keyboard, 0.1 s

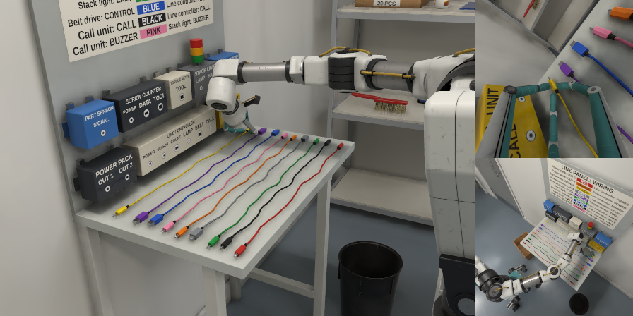R 11 570 1511, 25 64 73, -21 77 -60, 16, tips 0 -15 200, 13 6 199, -13 6 199. Base. Camera 584, -2 41 91, 100 4 0

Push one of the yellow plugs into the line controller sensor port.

> z2 index 0 1 1 middle 0 1 0
